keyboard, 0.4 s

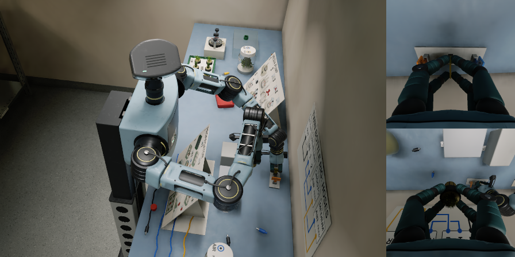R 264 1078 904, 14 99 -1, 14 0 99, 17, tips 19 -17 131, 19 17 130, -19 18 131, -19 -19 131. L 438 1372 1079, 17 98 -3, 20 -1 98, 0, tips 19 8 131, 19 -9 132, -19 -8 132, -19 8 132. Base. Camera 1425, 2 71 70, 100 -2 0

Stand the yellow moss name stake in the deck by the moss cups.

R> x15 L> r14 w1 thumb 0 -1 0 index 0 1 -1 middle 0 1 -1 ring 0 -2 -1
